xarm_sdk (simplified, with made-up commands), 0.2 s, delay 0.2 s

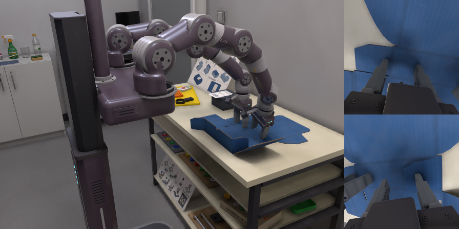R 568 -79 34, 17 36 -92, 1 -93 -37, 54. L 576 58 18, 0 1 -100, -2 -100 -1, 55. Base. Camera -245 -1011 635, 37 84 -39, 91 -41 -4
right.set_servo_cartesian([568.1, -79.4, 33.8, -158.2, -9.0, -3.2])
right.set_gripper_position(491)
left.set_servo_cartesian([575.5, 58.2, 18.0, -179.7, -0.2, -1.2])
left.set_gripper_position(496)
base.move(0.0, 0.0, 0.0)

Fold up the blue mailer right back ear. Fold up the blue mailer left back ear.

right.set_servo_cartesian([568.2, -80.3, 30.8, -157.7, -9.2, -3.3])
right.set_gripper_position(496)
left.set_servo_cartesian([576.0, 130.1, 27.3, -184.2, -0.4, -1.6])
